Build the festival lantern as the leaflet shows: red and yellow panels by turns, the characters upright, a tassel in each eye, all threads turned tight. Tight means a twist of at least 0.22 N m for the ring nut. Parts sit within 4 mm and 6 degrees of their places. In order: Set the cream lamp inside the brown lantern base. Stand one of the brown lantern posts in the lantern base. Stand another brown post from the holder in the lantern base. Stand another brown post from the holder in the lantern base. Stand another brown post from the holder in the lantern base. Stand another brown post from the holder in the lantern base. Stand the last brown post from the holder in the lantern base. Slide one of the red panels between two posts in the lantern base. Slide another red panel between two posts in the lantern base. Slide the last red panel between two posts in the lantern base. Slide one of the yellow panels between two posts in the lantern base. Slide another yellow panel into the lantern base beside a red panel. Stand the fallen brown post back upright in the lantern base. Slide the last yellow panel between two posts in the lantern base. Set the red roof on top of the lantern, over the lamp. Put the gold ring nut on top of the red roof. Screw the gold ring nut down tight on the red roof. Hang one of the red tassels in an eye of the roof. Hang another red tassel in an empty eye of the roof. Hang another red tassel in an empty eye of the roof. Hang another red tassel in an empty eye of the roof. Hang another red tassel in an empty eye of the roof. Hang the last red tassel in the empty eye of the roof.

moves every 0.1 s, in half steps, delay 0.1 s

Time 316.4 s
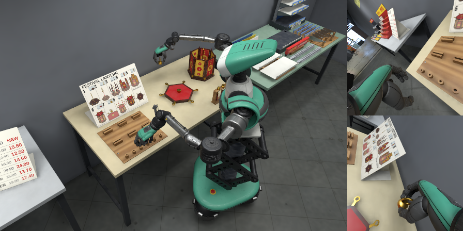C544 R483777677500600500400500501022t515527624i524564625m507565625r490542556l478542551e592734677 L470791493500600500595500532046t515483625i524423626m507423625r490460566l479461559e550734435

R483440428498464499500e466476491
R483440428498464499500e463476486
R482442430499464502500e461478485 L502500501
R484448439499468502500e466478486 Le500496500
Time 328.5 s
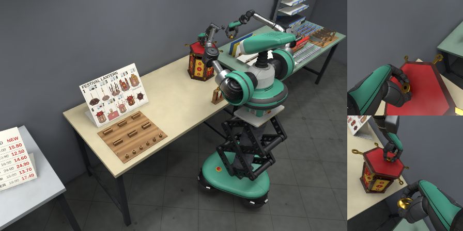C544 R621756742500600500406500533023t515527624i524564625m506565625r489543556l478542551e709726685 L569768722500600501548501413022t515472624i524436625m506433625r490457556l478458551e565726615

L500514500t500484496
L501506498
L501504498
L501504498
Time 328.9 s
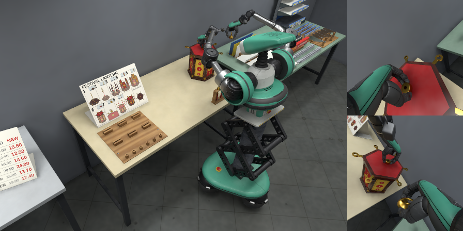C544 R621756742500600500406500533023t515527624i524564625m506565625r489543556l478542551e709726685 L569772722500600501549501413023t515472624i524436625m506433625r490457556l478458551e564728615

L500504497
L500504497500504500500t499485496m501510496
L498504499500508500500t499486496i499506498m501509496
L500508500
